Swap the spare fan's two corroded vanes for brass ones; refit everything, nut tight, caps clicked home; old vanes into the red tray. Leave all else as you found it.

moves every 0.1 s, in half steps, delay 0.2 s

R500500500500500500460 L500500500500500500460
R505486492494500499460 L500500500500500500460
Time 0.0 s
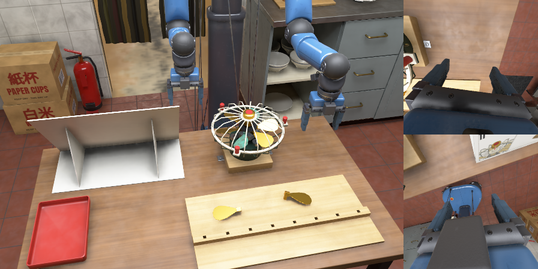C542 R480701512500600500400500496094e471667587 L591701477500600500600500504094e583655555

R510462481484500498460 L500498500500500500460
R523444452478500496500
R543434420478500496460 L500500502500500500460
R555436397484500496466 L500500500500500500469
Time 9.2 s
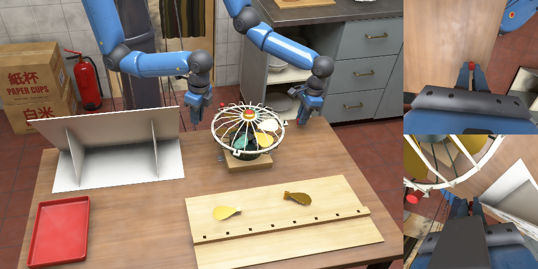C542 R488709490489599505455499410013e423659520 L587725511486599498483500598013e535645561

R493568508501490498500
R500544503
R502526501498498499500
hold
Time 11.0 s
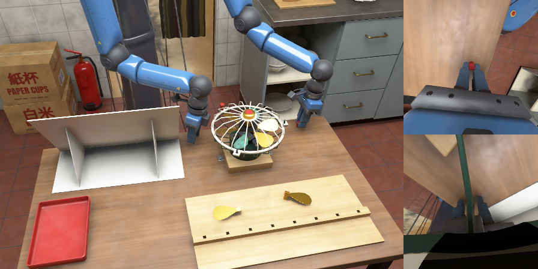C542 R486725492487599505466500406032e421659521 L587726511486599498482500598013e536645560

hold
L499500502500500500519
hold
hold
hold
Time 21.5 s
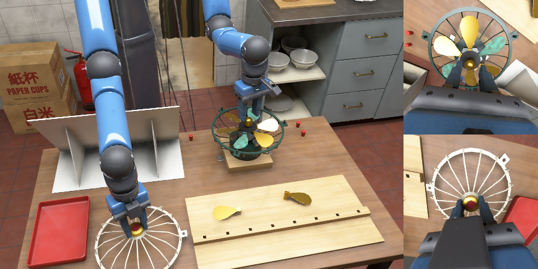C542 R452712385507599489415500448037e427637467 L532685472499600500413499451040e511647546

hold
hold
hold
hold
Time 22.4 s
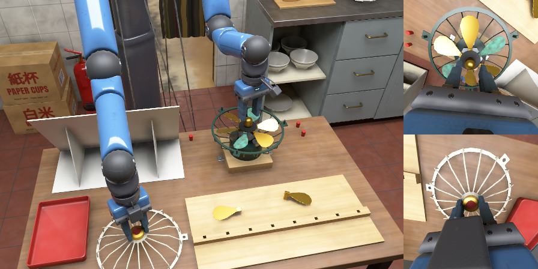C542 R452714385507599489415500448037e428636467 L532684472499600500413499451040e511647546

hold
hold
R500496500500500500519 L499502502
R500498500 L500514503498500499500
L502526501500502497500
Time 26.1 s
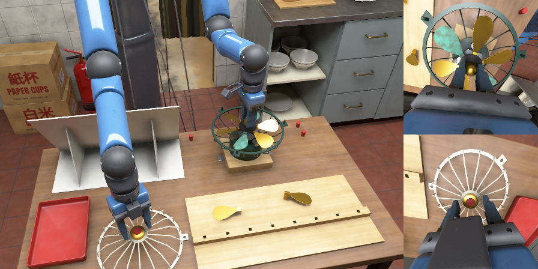C542 R452711385507599489415500448056e427637468 L532691472500600500448500585027e510648548

L500498503500382500500
L500498503500390500510
L500498503500432500508
L500498503500476500500
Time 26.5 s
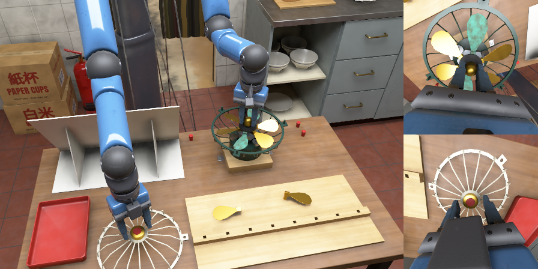C542 R452711385507599489415500448056e427637468 L532691472500600500401500514027e510648548

hold
L500500500500510500500
L500500500500552500500
L498500499500594500500
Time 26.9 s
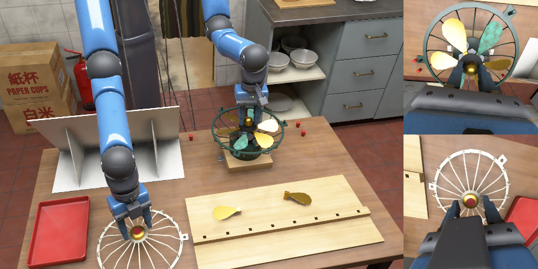C542 R452711385507599489415500448056e428637468 L532691473500600500400500494037e510648548

L500500500500614500500
L499500502500616500500
L499498502500616500500
L499498502500618500500
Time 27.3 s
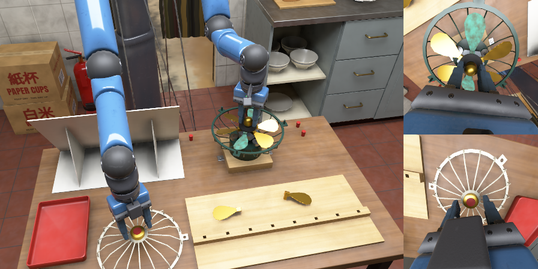C542 R452711385507599489415500448056e427637468 L532691472500600500420500560035e510648548

L500500500500618500500
L500500500500618500500
L500500500500618500500
L500500500500616500500
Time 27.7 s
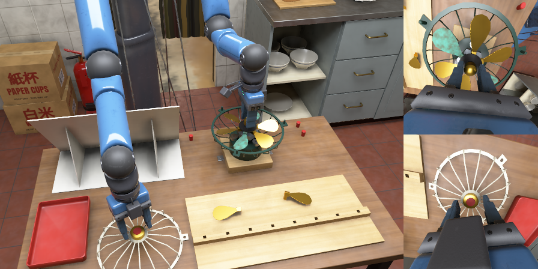C542 R452711385507599489415500448056e427637468 L532691473500600500498500600035e510648548

L500500500500616500500
L500498500500618500500
L500498503501618498500
L500500503501618498500
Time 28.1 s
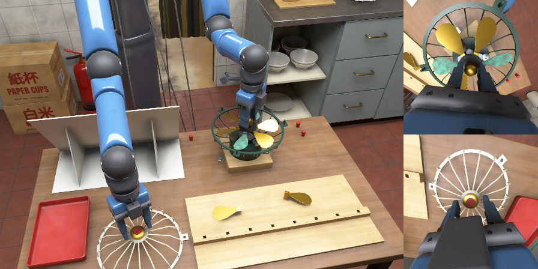C542 R452711385507599489415500448056e427637468 L532691472500600500577500564035e510648548

L500500500500618500500
L500500500500616500500
L500498500500616500500
L500498500500618500500
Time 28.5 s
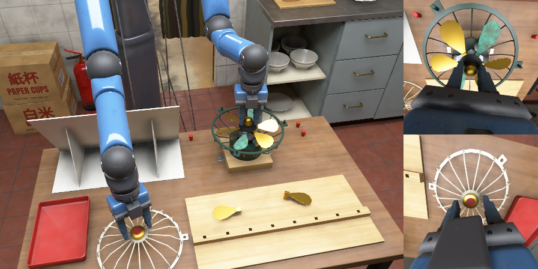C542 R452711385507599489415500448056e427637468 L532691473500600500598500480035e510648548

L500500500500618500500
L499500502500616500500
L499500502500616500500
L500500500500618500500
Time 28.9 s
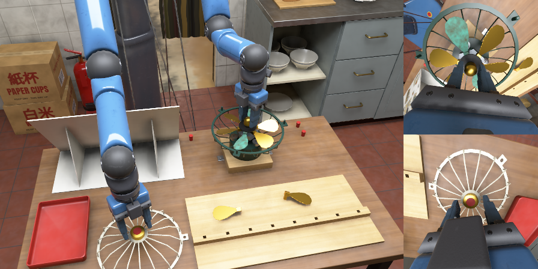C542 R452711385507599489415500448056e427637468 L532691473500600500545500411035e510648548

L500500500500618500500
L500498500500618500500
L500498500500618500500
L500498500500608500500
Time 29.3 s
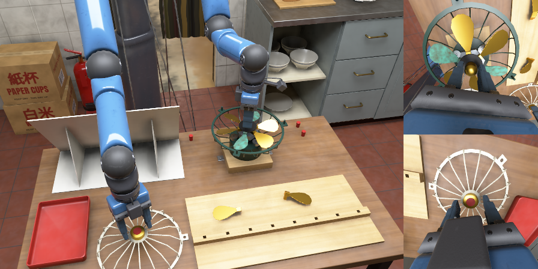C542 R452711385507599489415500448056e427637468 L532691473500600500458500409035e510648548

L500500500500566500500
L500500500500522500500
hold
L499498502498500499500
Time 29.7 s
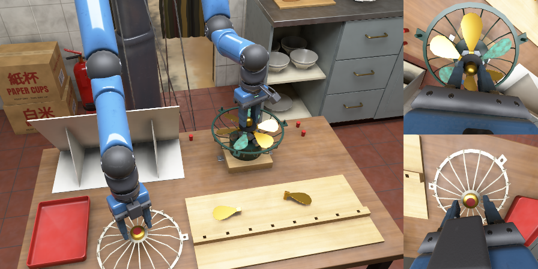C542 R452711385507599489415500448056e427637468 L532691473500600500413500451035e510648548

hold
L500500500500500500500
hold
hold
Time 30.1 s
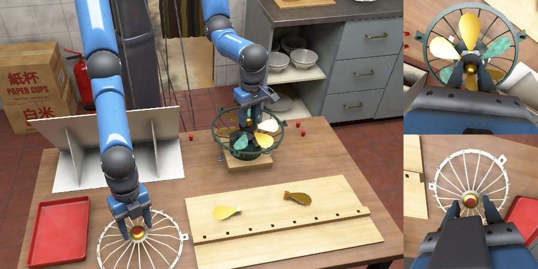C542 R452711385507599489415500448056e427637468 L532691473501600500412500452035e510648548

L499500502500500500465
hold
hold
hold
hold
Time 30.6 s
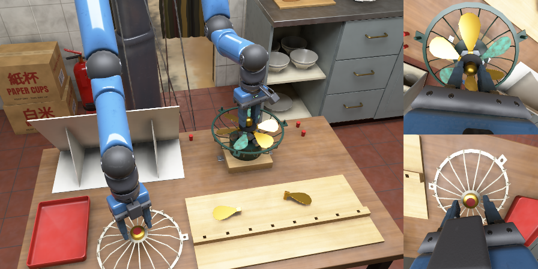C542 R452711385507599489415500448056e427637468 L532691473500600500412500452027e510648548

hold
L500498500500492500500
L500498500500450500500
L500498500500406500500
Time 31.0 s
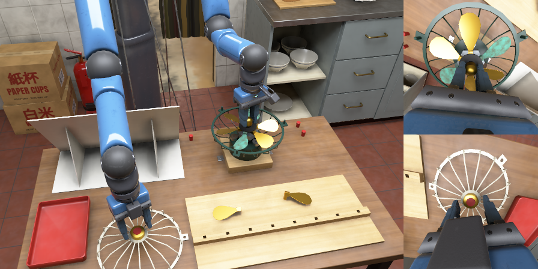C542 R452711385507599489415500448056e427637468 L532691473500600500414500450027e510648548

L500498500500386500500
L500498500500382500500
L502498501500384500500
L502498501500384500500
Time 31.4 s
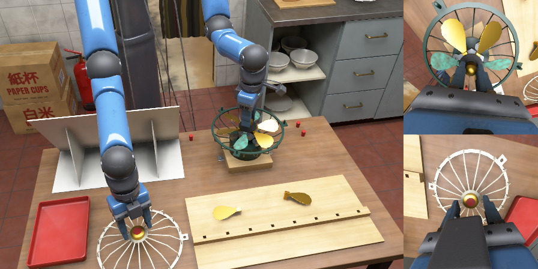C542 R452711385507599489415500448056e427637468 L532691473500600500476500403027e510648548

L502498501500382500500
L502498501498382499500
L502498501498382499500
L502498501500382500500
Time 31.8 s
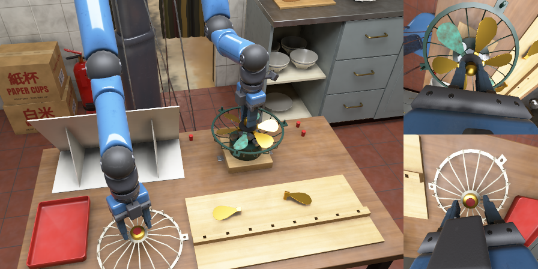C542 R452711385507599489415500448056e427637468 L532691472500600500560500420027e510648548

L500498503500382500500
L500498503500382500500
L500498503500382500500
L500498503500384500500
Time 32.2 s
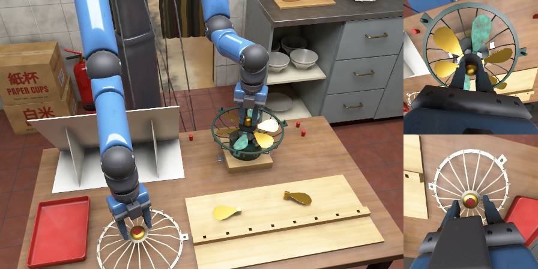C542 R452711385507599489415500448056e427637468 L532691472500600500600500498027e510648548

L500498503500384500500
L500498503500382500500
L499498502500382500500
L499498502500382500500
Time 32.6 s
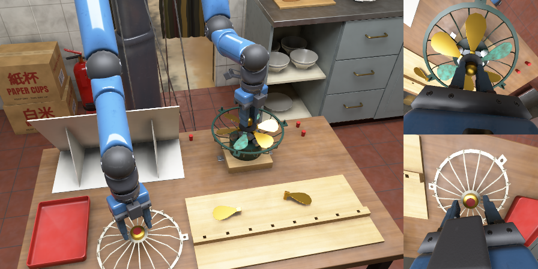C542 R452711385507599489415500448056e427637468 L532691472500600500564500577027e510648548

L499498502500382500500
L499498502501382498500
L499498502500384500500
L499498502500384500500
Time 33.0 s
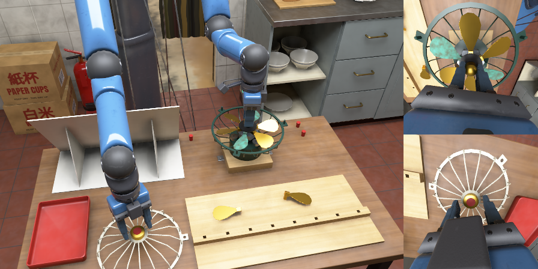C542 R452711385507599489415500448056e427637468 L532691472500600500479500598027e510648548

L499498502500382500500
L499498502500382500500
L500498500500382500500
L500498500500390500510
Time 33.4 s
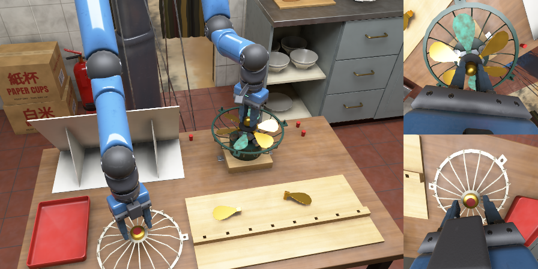C542 R452711385507599489415500448056e427637468 L532691473500600500411500545027e510648548

L500498500500432500508
hold
hold
L499500502500500500500
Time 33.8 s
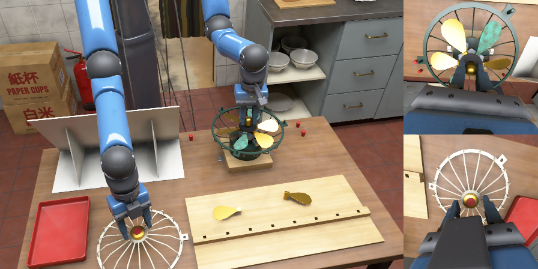C542 R452711385507599489415500448056e427637468 L532691473500600500400500494035e510648548

L499500502
L500500500500508500500
L500498500500550500500
L502500501500594500500
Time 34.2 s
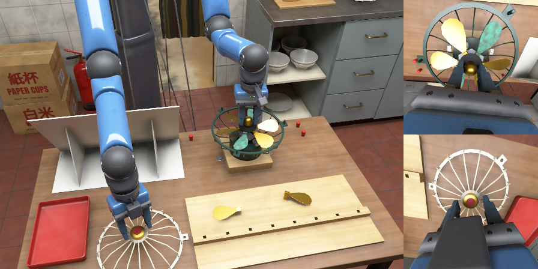C542 R452711385507599489415500448056e427637468 L532691472500600500400500496035e510648548

L500500500500614500500
L499500502500618500500
L499498502500618500500
L500500500500618500500
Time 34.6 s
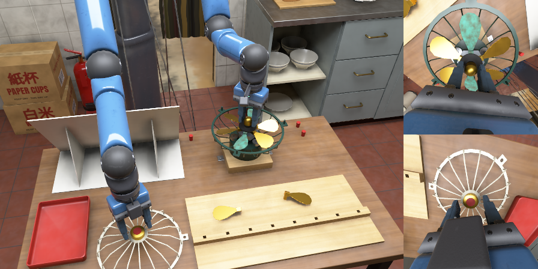C542 R452711385507599489415500448056e427637468 L532691473500600500427500569035e510648548

L500500500500616500500
L500498500500616500500
L500498500500618500500
L500500500500618500500
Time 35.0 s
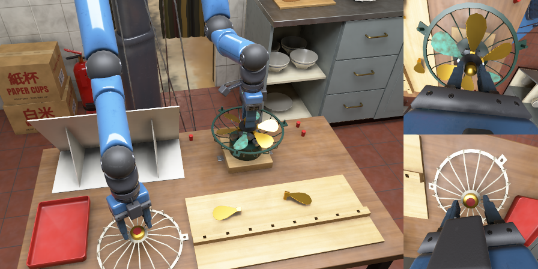C542 R452711385507599489415500448056e427637468 L532691473500600500509500600035e510648548

L500500503501618498500
L500500503501616498500
L500500500500616500500
L500498500500618500500
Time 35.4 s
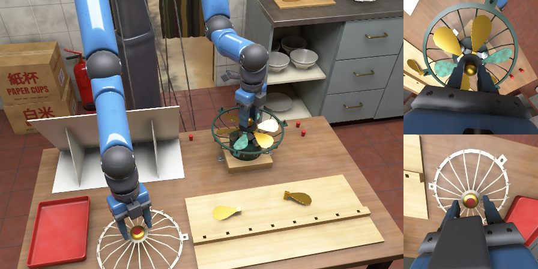C542 R452711385507599489415500448056e427637468 L532691473501600500583500555035e510648548

L500498500500618500500
L500500500500616500500
L500500500500616500500
L499500502501618498500
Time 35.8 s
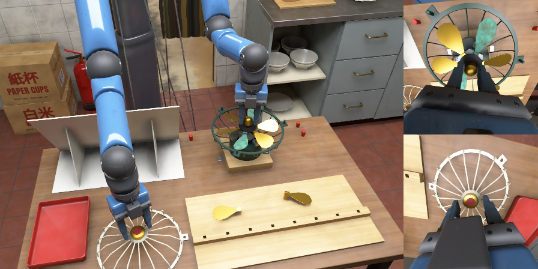C542 R452711385507599489415500448056e427637468 L532691473500600499595500469035e510648548

L499500502501618498500
L500498500500618500500
L500498500500618500500
L500500500500616500500
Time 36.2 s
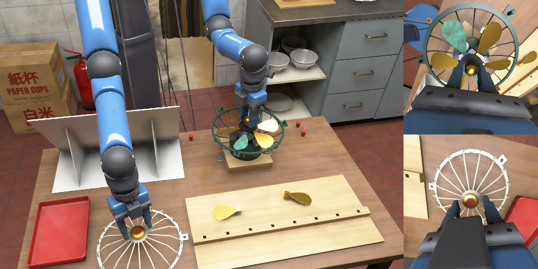C542 R452711385507599489415500448056e427637468 L532691473500600500535500406035e510648548

L500500500500616500500
L500498500500618500500
L499498502500618500500
L499500502500610500465
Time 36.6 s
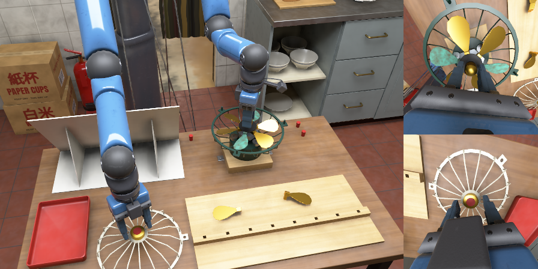C542 R452711385507599489415500448056e427637468 L532691473500600500448500414035e510648548

L500500500500568500500
hold
L500500500500502500500
hold
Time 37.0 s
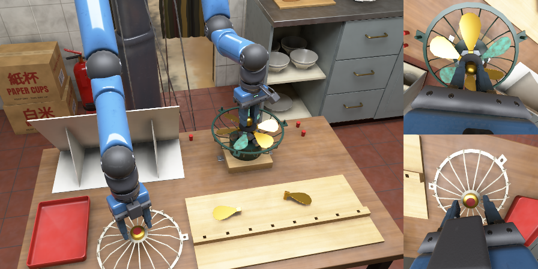C542 R452711385507599489415500448056e427637468 L532691473500600500412500452027e510648548

hold
L500500500500450500500
L500498500500400500500
L500498500500384500500
L500498500500384500500
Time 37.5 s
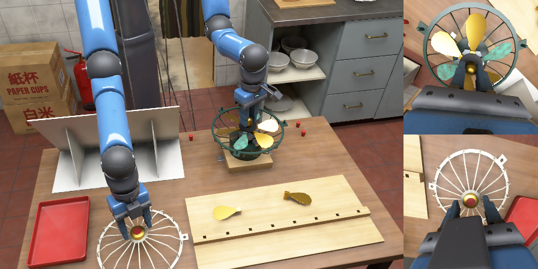C542 R452711385507599489415500448056e427637468 L532691473500600500436500423027e510648548

L502498501500382500500
L502498501500382500500
L502498501500382500500
L502498501500382500500
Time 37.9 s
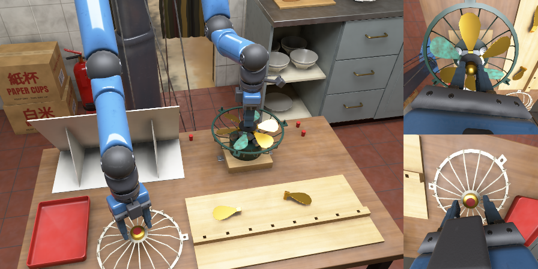C542 R452711385507599489415500448056e427637468 L532691472500600500520500402027e510648548

L502498501500384500500
L502498501500384500500
L500498503500382500500
L500498503500382500500
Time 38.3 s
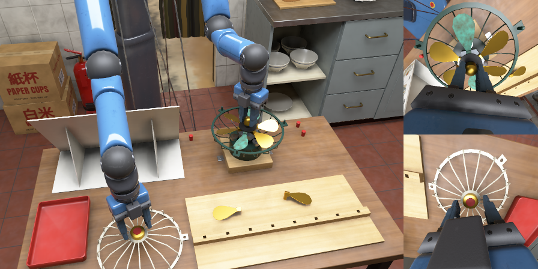C542 R452711385507599489415500448056e427637468 L532691472500600500589500454027e510648548

L500498503500382500500
L500498503500382500500
L500498503500384500500
L500498503500384500500
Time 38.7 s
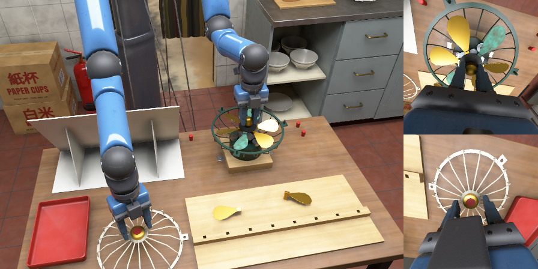C542 R452711385507599489415500448056e427637468 L532691472500600500591500542027e510648548

L499498502500382500500
L499498502500382500500
L499498502500382500500
L499498502500382500500
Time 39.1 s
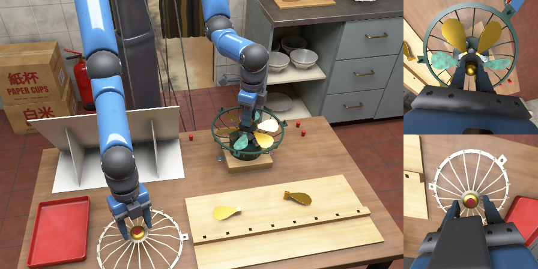C542 R452711385507599489415500448056e427637468 L532691472500600500524500597027e510648548

L499498502500382500500
L499498502500384500500
L499498502500384500500
L499498502500382500500
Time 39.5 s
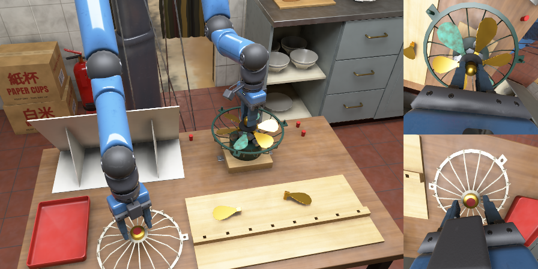C542 R452711385507599489415500448056e427637468 L532690473500600500439500579027e510648548

L500498500500382500500
L500498500500392500510
L500498500500432500508
L500498500500476500500
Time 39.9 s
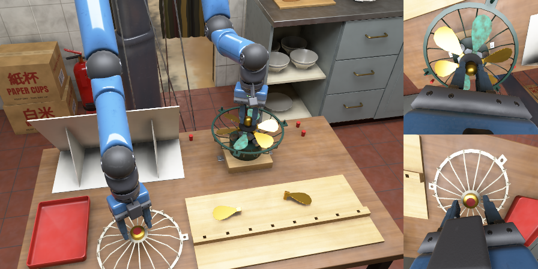C542 R452711385507599489415500448056e427637468 L532690473500600500400500504027e510648548

hold
hold
hold
L499500502500508500500
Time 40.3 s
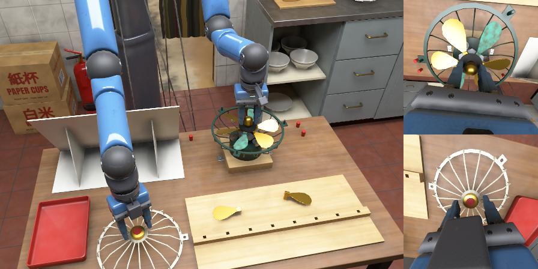C542 R452711385507599489415500448056e427637468 L532690472500600500400500494035e510648548

L499500502500550500500
L500500500500594500500
L500500500500614500500
L500500500500618500500
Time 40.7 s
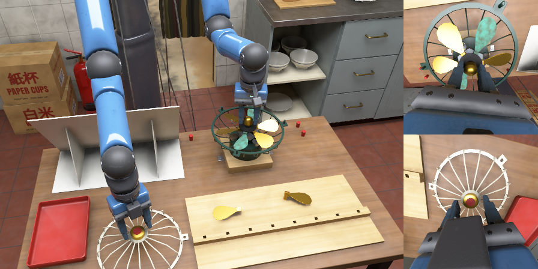C542 R452711385507599489415500448056e427637468 L532690473500600500405500531035e510648548

L500500500500616500500
L502500501500616500500
L500498503500618500500
L499498502500618500500
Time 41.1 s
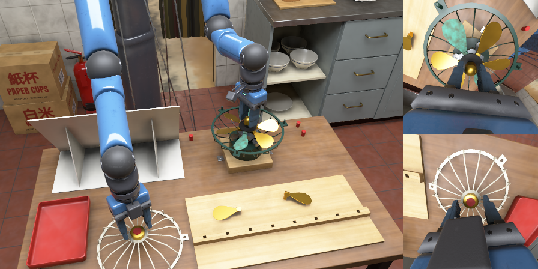C542 R452711385507599489415500448056e427637468 L532690472500600500464501593035e510648548

L500500500500616500500
L500500500501618498500
L500500500501618498500
L500500500502616501500
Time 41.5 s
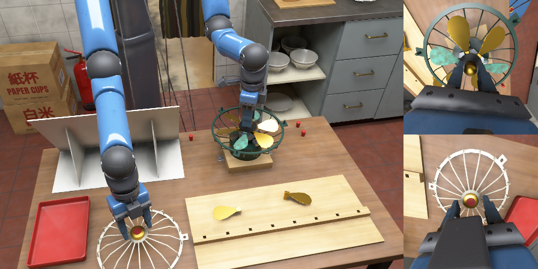C542 R452711385507599489415500448056e427637468 L532690473501600500551500586035e510648548

L500498500502616501500
L499498502500618500500
L499500502500618500500
L500500500500618500500
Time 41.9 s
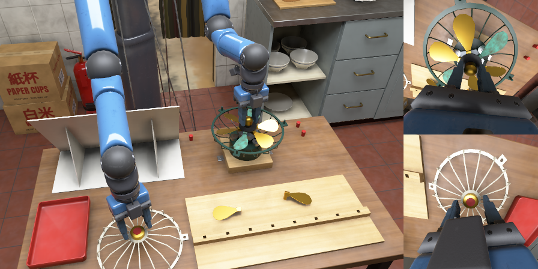C542 R452711385507599489415500448056e427637468 L532690473500600500599500514035e510648548

L500498500500618500500
L500498500500618500500
L500500500500616500500
L500500500500616500500
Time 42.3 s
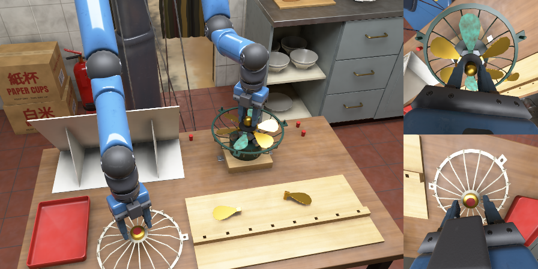C542 R452711385507599489415500448056e427637468 L532690473500600500572500431035e510648548

L500500500500618500500
L499500502500618500500
L499498502500618500500
L500498500500616500500
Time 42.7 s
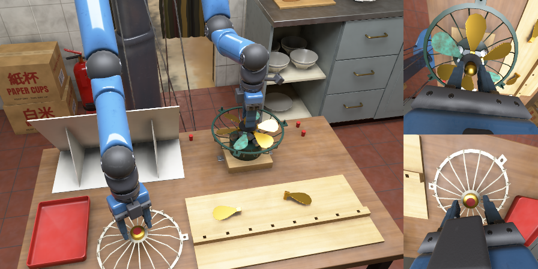C542 R452711385507599489415500448056e427637468 L532690473500600500491500400035e510648548

L500500500500616500500
L500500500500608500465
L500500500500568500500
L500498500500524500500
